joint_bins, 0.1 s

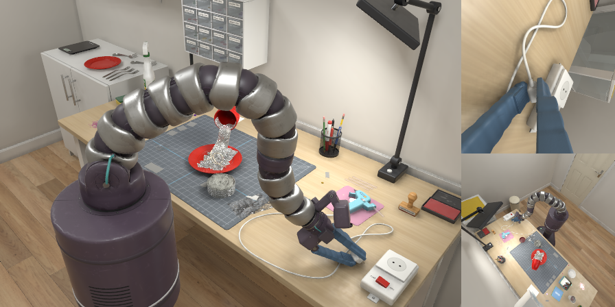R joints 81 21 9 30 5 -18 70, 38 -667 778, -7 -76 -65, 11 -65 75, 16. Torso joints 207. Camera -802 -296 1665, 84 0 -54, -1 -100 -1

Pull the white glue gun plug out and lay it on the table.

128 128 128 128 129 128 127 0 128
